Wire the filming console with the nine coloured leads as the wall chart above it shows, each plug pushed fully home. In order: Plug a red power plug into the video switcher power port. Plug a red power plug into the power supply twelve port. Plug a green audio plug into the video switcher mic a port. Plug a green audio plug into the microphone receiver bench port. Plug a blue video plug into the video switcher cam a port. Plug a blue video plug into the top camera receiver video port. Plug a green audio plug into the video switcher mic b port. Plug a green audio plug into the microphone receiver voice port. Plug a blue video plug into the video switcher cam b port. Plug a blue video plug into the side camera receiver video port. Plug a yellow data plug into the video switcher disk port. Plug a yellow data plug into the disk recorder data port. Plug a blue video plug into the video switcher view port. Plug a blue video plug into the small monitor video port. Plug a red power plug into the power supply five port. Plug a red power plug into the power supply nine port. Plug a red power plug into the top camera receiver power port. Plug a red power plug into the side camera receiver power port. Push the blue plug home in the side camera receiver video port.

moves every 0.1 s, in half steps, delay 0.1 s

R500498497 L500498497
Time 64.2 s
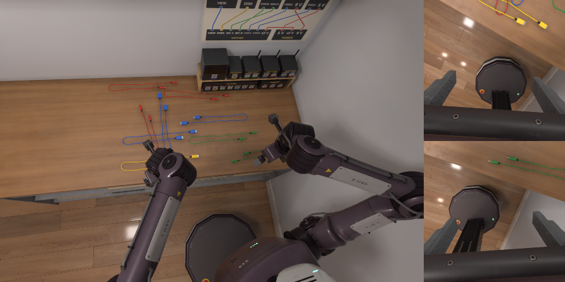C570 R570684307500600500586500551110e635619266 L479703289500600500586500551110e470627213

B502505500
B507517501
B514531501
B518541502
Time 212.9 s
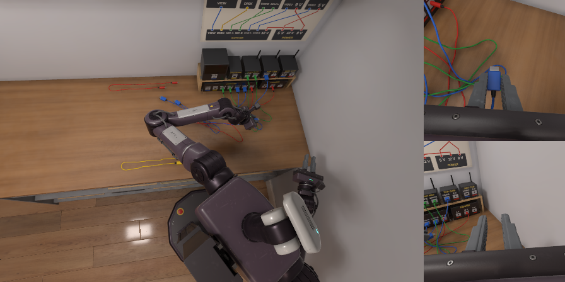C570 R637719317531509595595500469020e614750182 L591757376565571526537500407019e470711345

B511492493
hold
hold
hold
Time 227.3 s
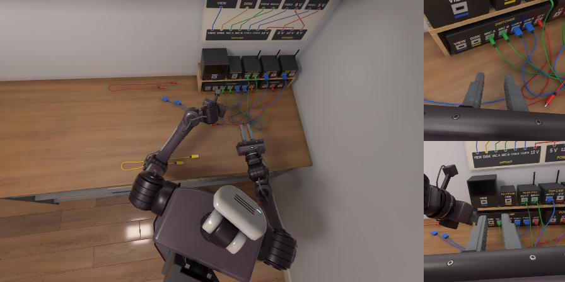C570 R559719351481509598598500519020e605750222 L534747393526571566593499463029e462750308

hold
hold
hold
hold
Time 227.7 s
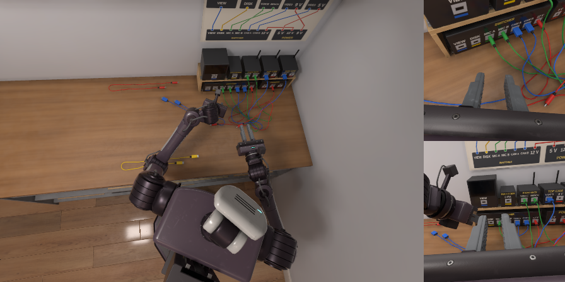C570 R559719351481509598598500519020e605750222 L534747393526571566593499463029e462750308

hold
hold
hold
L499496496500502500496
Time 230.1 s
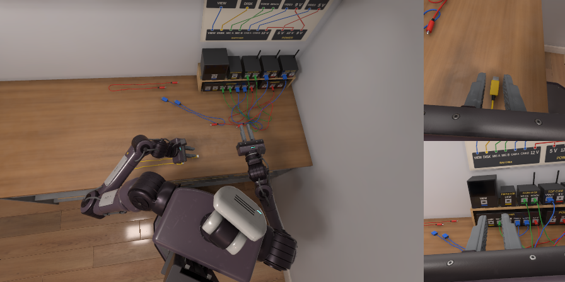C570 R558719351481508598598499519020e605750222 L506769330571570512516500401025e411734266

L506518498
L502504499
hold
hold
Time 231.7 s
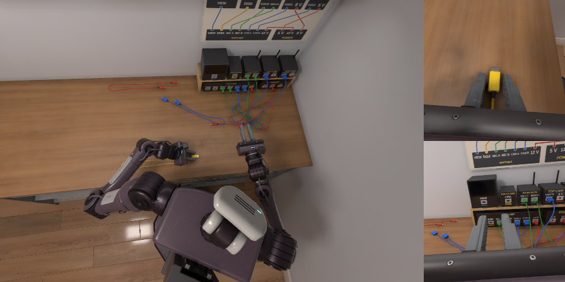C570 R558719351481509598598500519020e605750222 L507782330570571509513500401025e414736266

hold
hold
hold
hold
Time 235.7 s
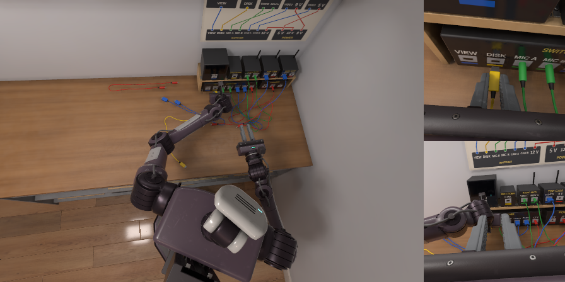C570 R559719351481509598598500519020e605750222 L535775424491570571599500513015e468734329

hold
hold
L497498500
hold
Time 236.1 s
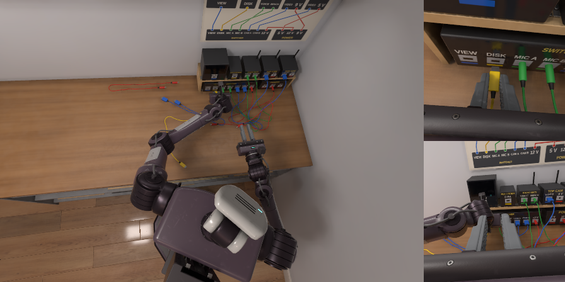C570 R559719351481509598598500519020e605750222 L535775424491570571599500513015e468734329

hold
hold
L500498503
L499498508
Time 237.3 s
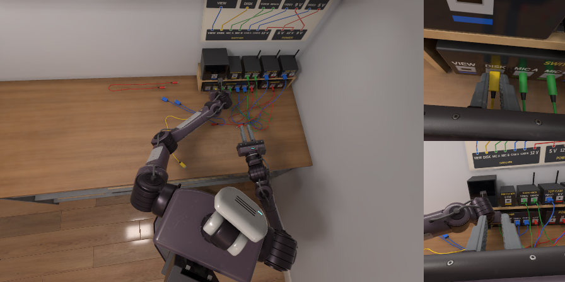C570 R559719351481508598598500519020e605750222 L535775429490571570599501513015e472732330

L497500502
L499498496
L499498493
hold
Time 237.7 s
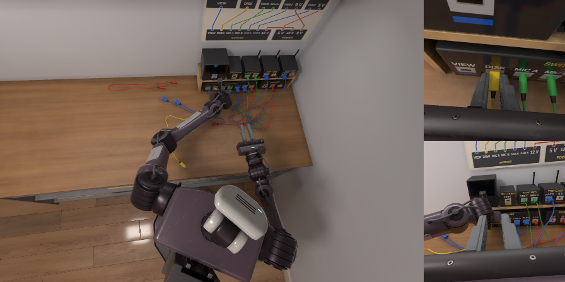C570 R559719352481509598598500519020e605750222 L535775429491570571599500513015e471733330

hold
hold
L499498496498500501510
hold
hold
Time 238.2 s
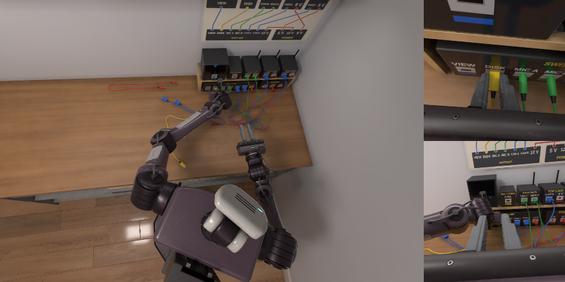C570 R559719351481509598598500519020e605750222 L534775429491570571599500513015e471733330

hold
L499496496
L499486486
L500472474502502499500
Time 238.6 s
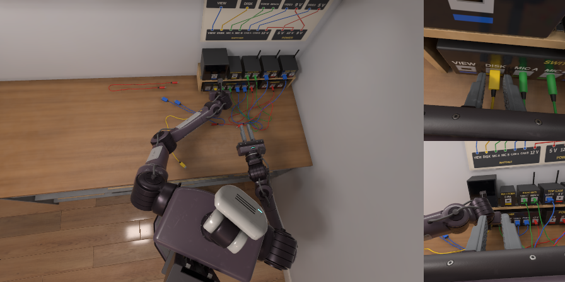C570 R559719351481509598598500519020e605750222 L535775427491571570599500513025e470733330

L500462462502506499500
L499460450500514500500
L495466445500524500500e454522478
L491474443500534500500e450530466
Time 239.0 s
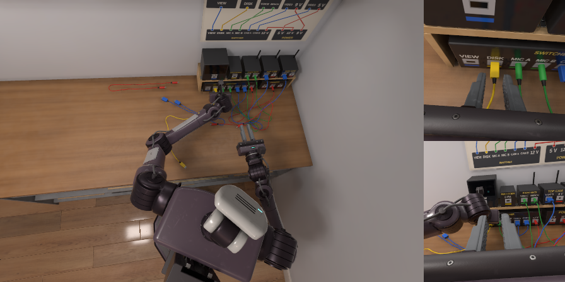C570 R559719351481508598598500519020e605750222 L535767418497570571600500505025e461737326

L486484444500538500500e453536453
L482490445500538500500e459536446
L479492445500538500500e467536442
L478494446500538500500e477534439
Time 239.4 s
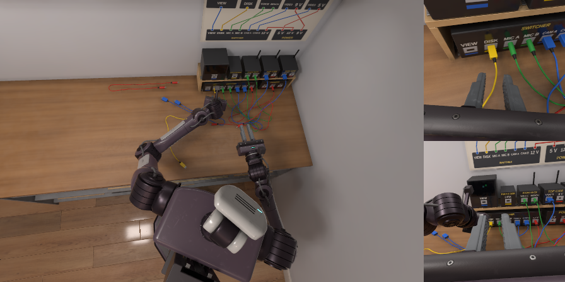C570 R559719351481508598598500519020e605750222 L532763406517570569597500477025e451745314

L476498445498538501500e486532437
L476500445498538501500e492528442
L475500443500538500500e496522450
L475500443499538498500e495516461
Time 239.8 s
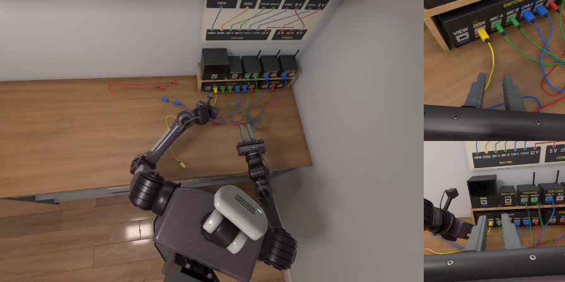C570 R559719351481508598598500519020e605750222 L527763394536570562586500449025e448751301

L475500443499538498500e490508475
L475500443498538501500e482500484
L474500442498538501500e464490493
L476500440497538500500e436474503
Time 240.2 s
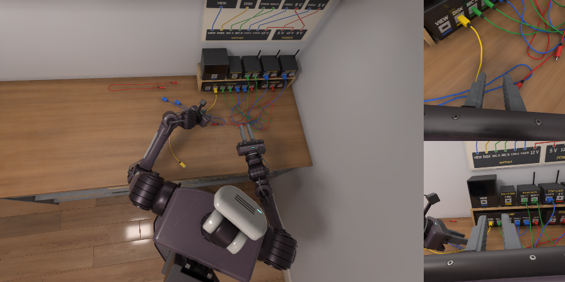C570 R559719351481508598598500519020e605750222 L521763382552570549568500427025e443751296

L476502440497538500500e418462509
L474500442500538500500e414452507
L474500442500540500500e417446505
L473498440499540498500e423440505
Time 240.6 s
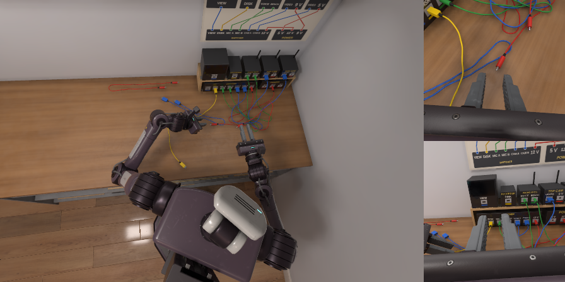C570 R558719351481509598598500519020e605750222 L515763369563570532545501411025e424741296

L473498440499538498500e428436503
L473498440500538500500e443442502
L471498441500538500500e450442501
L470498440498538501500e457444504
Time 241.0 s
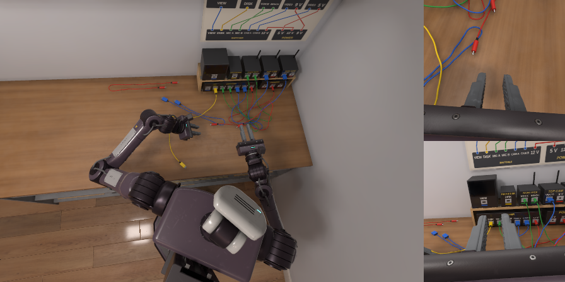C570 R558719351481508598598499519020e605750222 L509763356570570512517500401025e410728296

L470498440498538501500e461440505
L470498440499538498500e465440505
L470500440499538498500e468436508
L470500440500538500500e476442511
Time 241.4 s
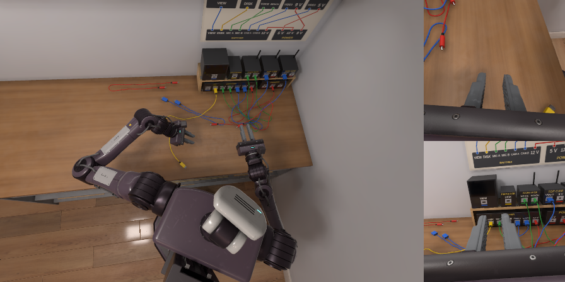C570 R558719351481509598598499519020e605750222 L503763343571570491488499401025e402715296

L470500440500540500500
L470500440500538500500e487456510
L469502438500538500500e487444516
L470508440500538500500
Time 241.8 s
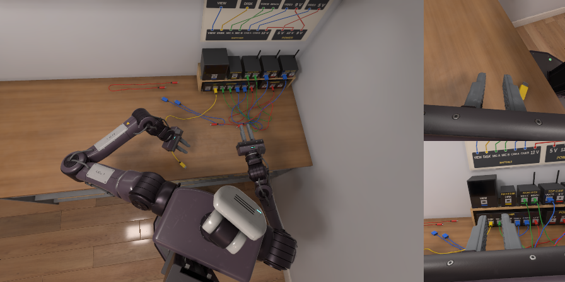C570 R558719351481509598598500519020e605750222 L496763330565570471460500408025e399704298

L476516445500534500500
L484522454500528500500
L492526471500520500500
L500528484498512501500
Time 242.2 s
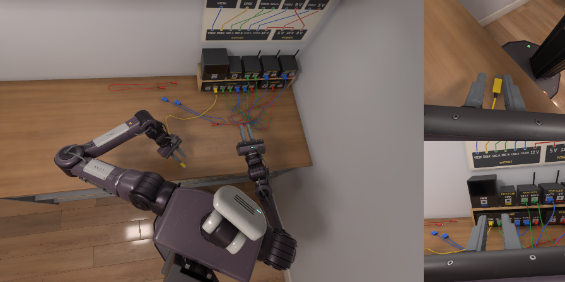C570 R558719351481509598598499519020e605750222 L492768320556570457439500421025e399698303

L502518493
L502504496500502500500
hold
hold
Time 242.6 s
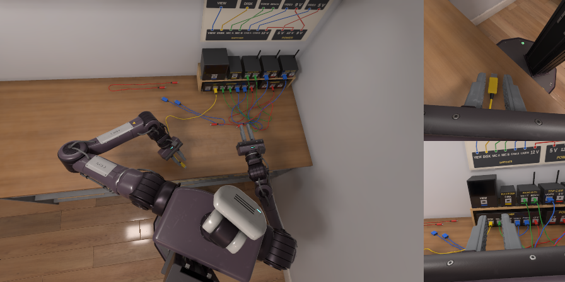C570 R558719351481509598598499519020e605750222 L492771319555570454436499423025e400700304

hold
hold
hold
L502498496
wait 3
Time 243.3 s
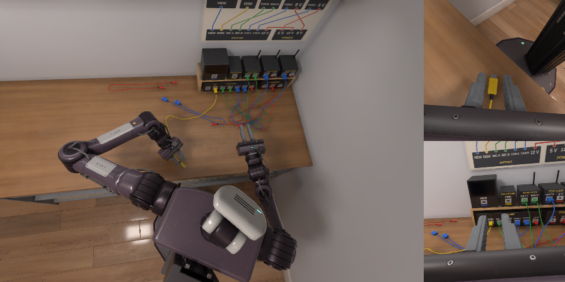C570 R558719351481509598598499519020e605750222 L492771319554570454436499423025e400700304

L502520496503502500500
L502540493503506500500
L502542493e515536506
L502536496501502502500e510516510
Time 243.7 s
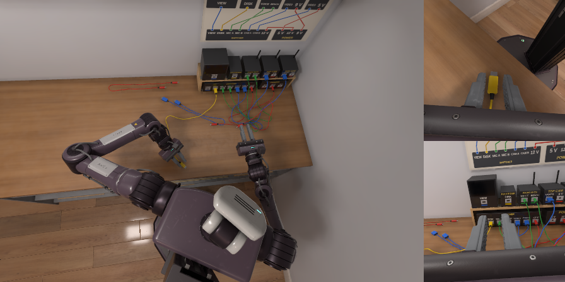C570 R558719351481509598598499519020e605750222 L492777318553570453434500425025e402706304

L500526497e508512507
L500514497e504510502
L500506497e503506500
Le501502502
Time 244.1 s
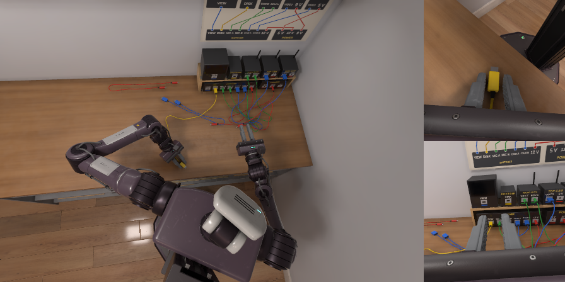C570 R558719351481509598598499519020e605750222 L492782318553571453434500425025e403708305

hold
L500498497500500500475
hold
hold
hold
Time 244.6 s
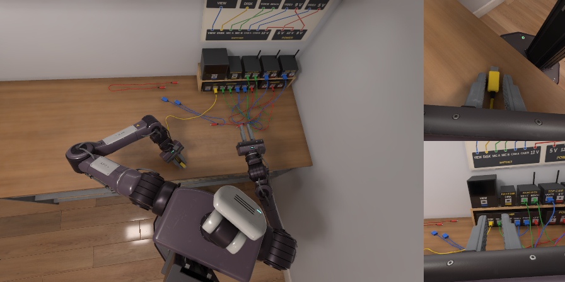C570 R558719351481509598598499519020e605750222 L492782318553571453434500425021e403707305

hold
hold
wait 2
L500480497
L502458499
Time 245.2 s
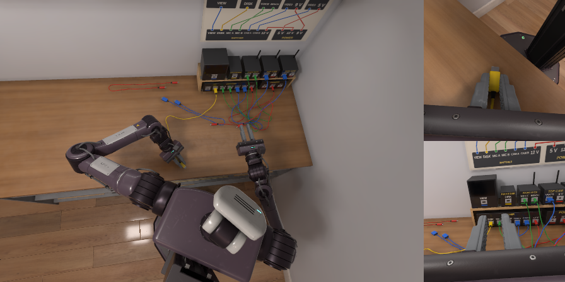C570 R558719351481509598598499519020e605750222 L492781318553571453434500425015e402706305

L513442513
L528436532e517510525
L545444551e541544542
L559456565e562558558
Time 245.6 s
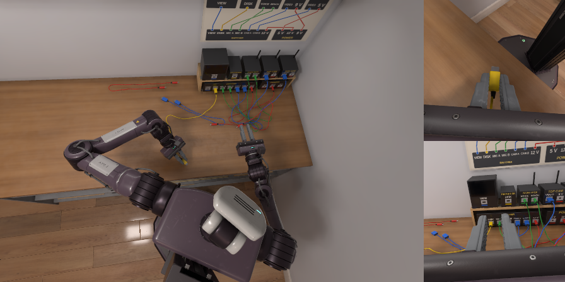C570 R558719351481508598598499519020e605750222 L496769323553571454434500425015e406708310

L563466567e566532570
L561470567e560498572
L560470570503498500500e560484570
L564470574503496500500e566480567
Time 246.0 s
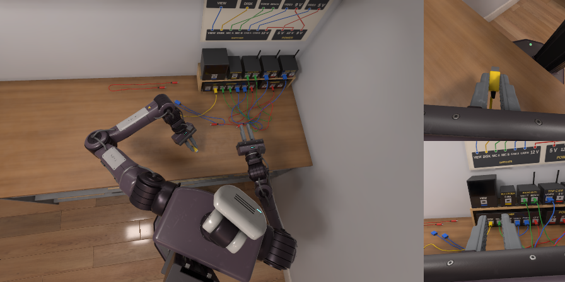C570 R558719352481509598598500519020e605750222 L510762339552571453434499425015e419710325

L561472567500486503500e552476553
L547478552495472504500e521476527
L531484536495464504500e497480505
L522488528495462504500e488484497
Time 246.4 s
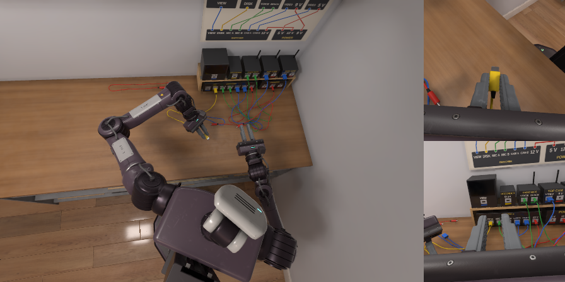C570 R559719351481509598598500519020e605750222 L521757352557571459445496417015e425705332

L521490524492462503500e489498493
L523490525492462503500
L524490527494462502500
L523490525494462502500
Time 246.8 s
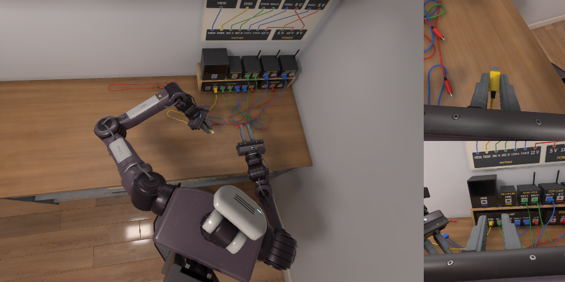C570 R558719351481509598598499519020e605750222 L526755358565571473471490405015e423705331

L520490525494462502500
L521490527493462501500
L521490527493462501500
L521490527493462501500
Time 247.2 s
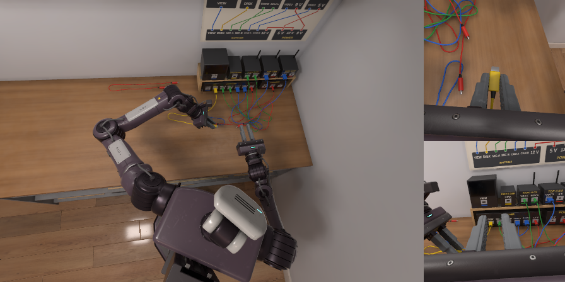C570 R558719351481509598598499519020e605750222 L531753365569571488500484401015e422707329

L521488527494464499500
L522488528494462499500
L522490528496462501500
L521488529497462500500
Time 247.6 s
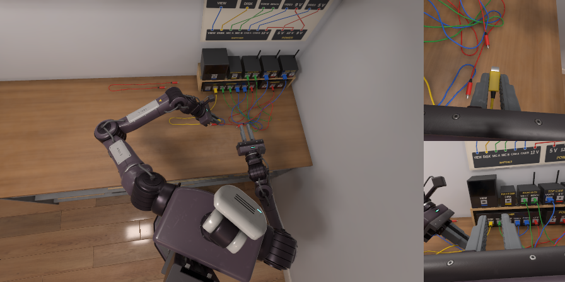C570 R558719351481509598598499519020e605750222 L535751372570571505528479406015e424709330

L522488531497462500500
L522488531497462500500
L523488533499462498500
L523488533499462498500
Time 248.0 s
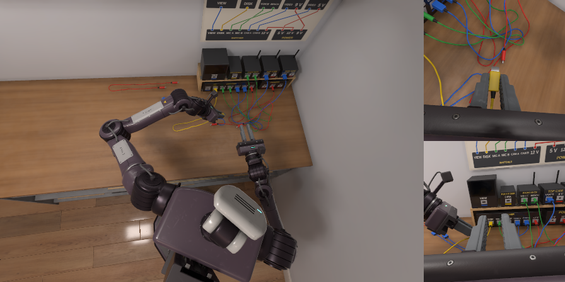C570 R558719351481509598598500519020e605750222 L540749379566571524554477419015e428711332

L521488532500462500500
L522486534503462500500
L523486535503462500500
L523486535504462502500
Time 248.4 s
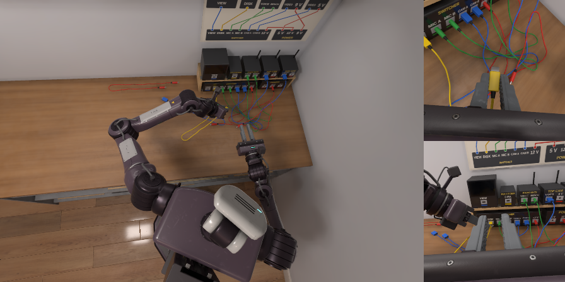C570 R558719351481509598598500519020e605750222 L545747387557571542575477438015e437714336

L523486535504462505500
L524486537504462505500
L524486540505462506500
L522488541506462508500
